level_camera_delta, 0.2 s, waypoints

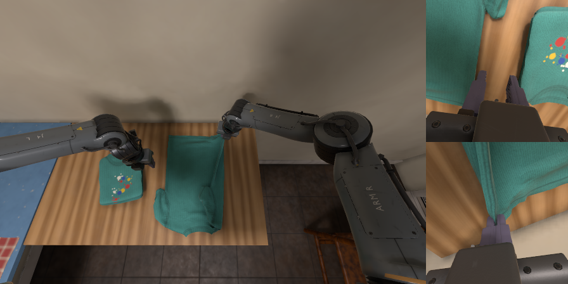R 55 749 379, -13 97 22, -98 -16 13, 3. L -279 684 200, 0 100 0, -100 0 -9, 33. Base. Head 0 66. Camera 816, 0 91 41, 100 0 0

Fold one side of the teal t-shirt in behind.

R512504499502497505499 L500500500 B500500500
